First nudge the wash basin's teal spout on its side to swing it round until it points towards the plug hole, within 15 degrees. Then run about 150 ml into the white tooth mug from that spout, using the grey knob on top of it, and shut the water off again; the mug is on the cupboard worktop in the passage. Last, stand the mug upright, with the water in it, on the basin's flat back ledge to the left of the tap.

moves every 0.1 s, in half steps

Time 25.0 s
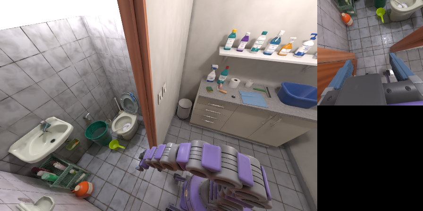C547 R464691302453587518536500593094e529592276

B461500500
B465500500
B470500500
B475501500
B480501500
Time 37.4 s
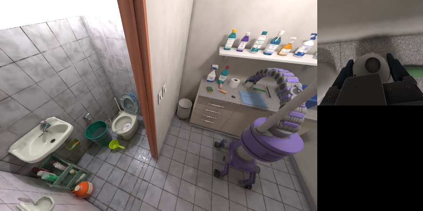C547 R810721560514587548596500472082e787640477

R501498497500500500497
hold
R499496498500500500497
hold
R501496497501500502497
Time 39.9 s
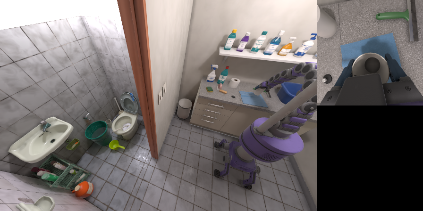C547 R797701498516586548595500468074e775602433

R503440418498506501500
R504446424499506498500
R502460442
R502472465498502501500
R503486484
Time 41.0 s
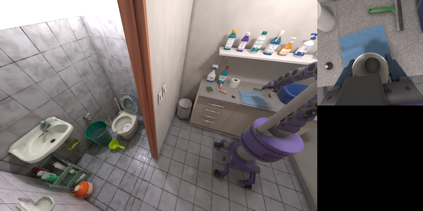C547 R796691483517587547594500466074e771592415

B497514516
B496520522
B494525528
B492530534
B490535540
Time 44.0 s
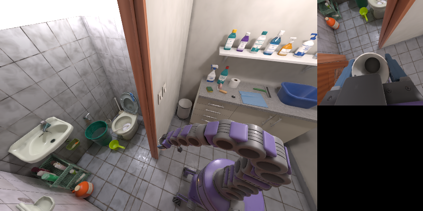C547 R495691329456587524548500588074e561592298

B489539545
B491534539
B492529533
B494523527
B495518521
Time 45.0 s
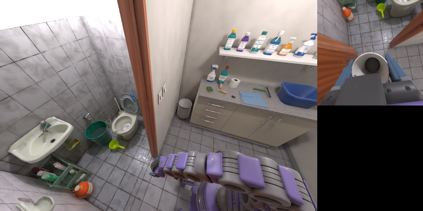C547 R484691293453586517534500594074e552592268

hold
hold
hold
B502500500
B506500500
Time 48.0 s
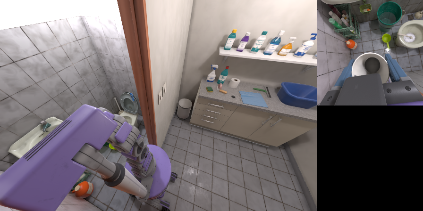C547 R347691346453587518535500594074e419592318

B573499499
B573499499
B571500499
B569500500
B567500500
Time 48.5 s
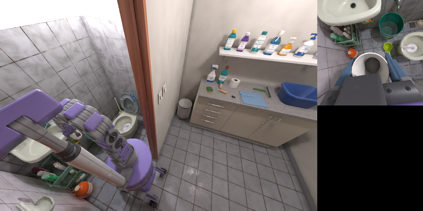C547 R311691360453586518535500594074e383592332

B565499499
B562499499
B559499499
B556500500
B552500500
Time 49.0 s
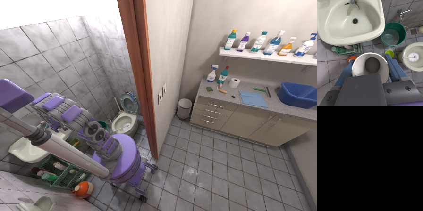C547 R281691372453587518536500593074e352592344

B549500499
B545500499
B541500500
B537499500
B533499500
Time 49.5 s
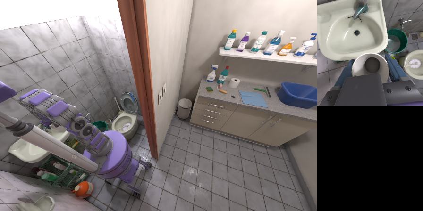C547 R260691380453587518536500593074e330592353

B528500499
B523500499
B518500500
B513500500
B509500500
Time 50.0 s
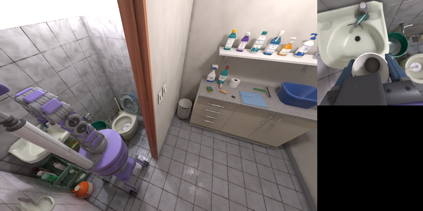C547 R250691384453587518536500593074e319592357

hold
hold
hold
hold
hold
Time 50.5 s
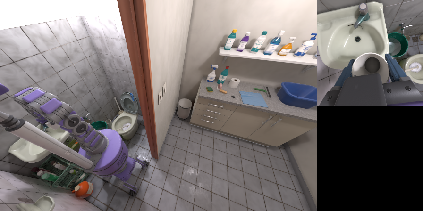C547 R250691385453587518536500593074e318592358

hold
R492506497
R478516493500498500500
R459530488500494500500
R444544483500492500500
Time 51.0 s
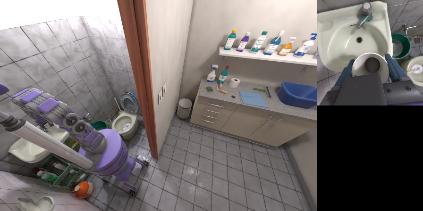C547 R243696382453587517533500594074e312595358

R432554479500492500500
R424558476501492502500
R424560476499490503500
R427562479499490503500
R437564486
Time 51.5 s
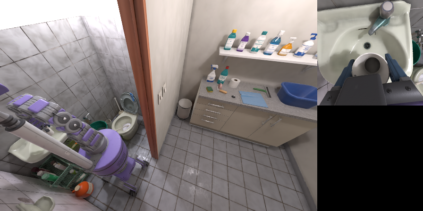C547 R223713376452587513526500597074e291608359

R448574492500496500500
R455578500501496502500
R462582506
R469582510
R472578511
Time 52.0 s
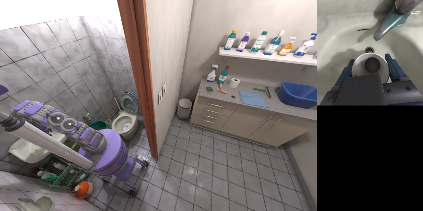C547 R212736377452587512524500597074e274627362

R475572512
R476560511
R486548508
R491532505
R497518503
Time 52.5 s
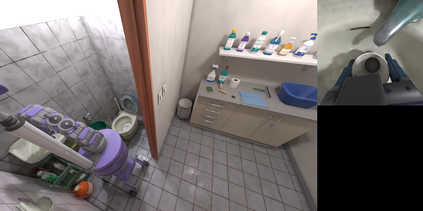C547 R206750379452587512524500597074e266641365

R499508503
hold
hold
R503500501500500500520
hold
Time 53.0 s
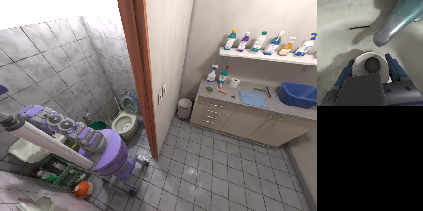C547 R206751379452587512524500597080e265642365

hold
hold
hold
hold
R503488501
R503476501498504501500
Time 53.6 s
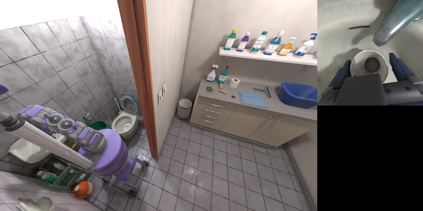C547 R206750379452587512524500597094e265642365

R503454503498508501500
R506430504500512500500
R504420511499518498500
R496422523499524498500
R488434535499530498500
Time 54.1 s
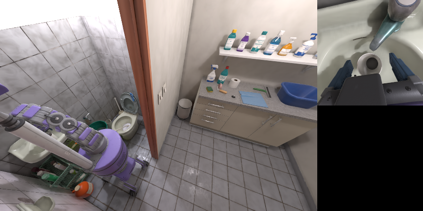C547 R206733381454587518537501593094e269629358

R480444544500534500500
R481450550499536498500
R480450553499536498500
R481456552499534498497
R480464548499532498500
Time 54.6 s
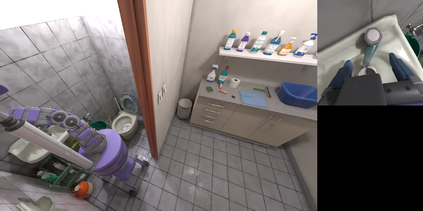C547 R200720394463588531565500576094e268629356

R479482545499526498500
R480502542500518500497
R479516540500512500500
R475526535501508502497
R482526531500506500500
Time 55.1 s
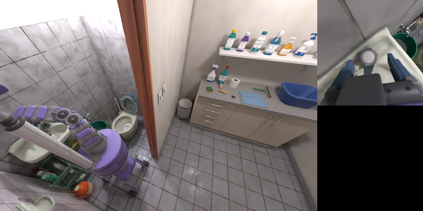C547 R194722404470588536577500564085e264637367

R486516520501504502497
R494506513
R500498504501500502497
hold
R502496499500500500497
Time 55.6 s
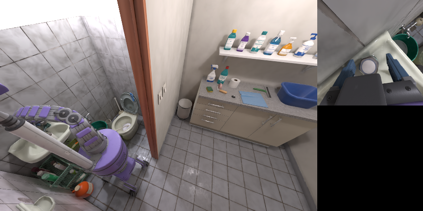C547 R192724407470588537578500563079e262641371

hold
R502498499498500501497
hold
R502496499500500500497
R502496499500500500460
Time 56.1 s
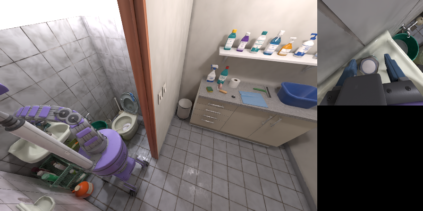C547 R191725407471588536578500562070e262641371

R502496499500500500460
R503496501500500500460
R503496501500500500460
R506498504500500500460
R506498504500500500490
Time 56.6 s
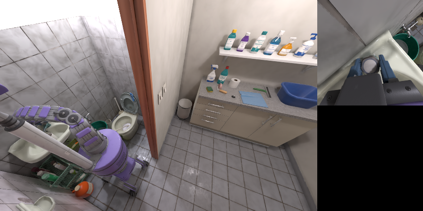C547 R191724407470588536578500563044e262641371

R505498502500494500490
R503498503500486500490
R503498503500476500500
R503498503500468500500
R504498500500464500500
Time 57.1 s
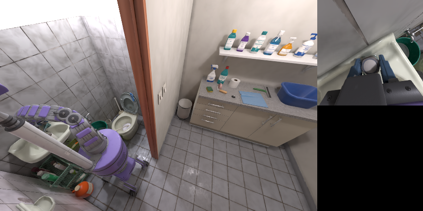C547 R191724407464588531566500575044e264639372

R504498500499464498500
R504498500499464498500
R504498500499464498500e515504528
R504498500499464498500
R505498502499462498500
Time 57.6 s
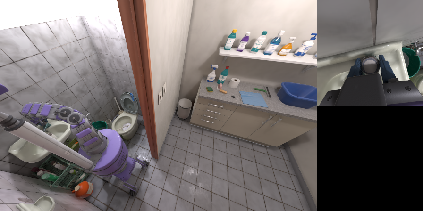C547 R190724406456588518538500592044e268638377

R505500502499462498500
R505500502499462498500e519522549
R505500502499464498500
R505500502500464500500
R505500502500462500500
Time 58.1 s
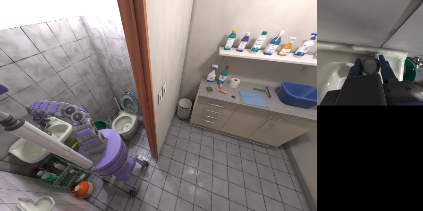C547 R190724405453588502505500600044e272643388

R505500502500462500500
R505500502498466501500
R505500502498472501500
R505500502500480500500
hold
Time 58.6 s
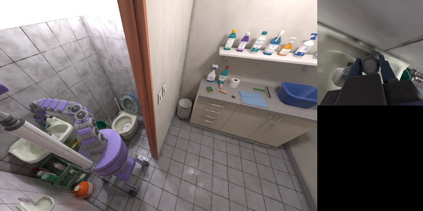C547 R190724405454588489477500597044e275649399

hold
R506500504498500501524
hold
hold
hold
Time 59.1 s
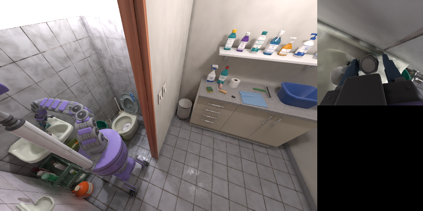C547 R191724406454588488476500597066e275650400

hold
R508492499
R518484502502502499526
R533470507501510497500
R549462509498520494500
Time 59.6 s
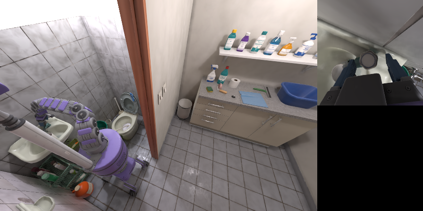C547 R194721406455589490479500598081e278646398

R551468498497526493500
R543482483498532490500
R528496466498536488500e482460419
R517502450498538488500e463458403
R513506444498536490500e461464404
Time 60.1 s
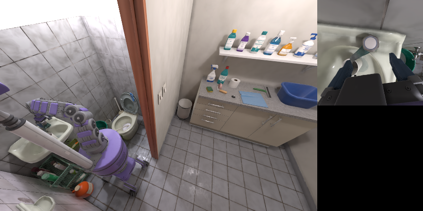C547 R203718401461592500509503600094e278635380

R514508441498534490500e466472417
R514510441498536488500
R514512441498536488500
R515514445498536488500
R516518447498536488500e480502454
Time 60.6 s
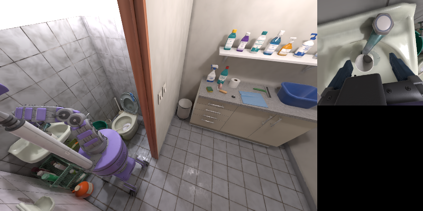C547 R207722386472596509541503591094e273631362

R517534455498536490500
R518554463498534490500
R515554477499528492500
R512544487497518493500
R510524494499510496500
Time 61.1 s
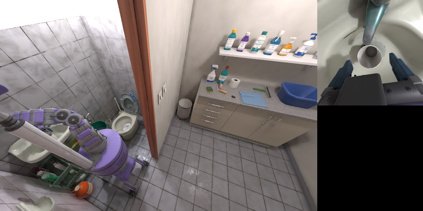C547 R210734377484598513564500576094e268638356

R506506500
hold
hold
hold
hold
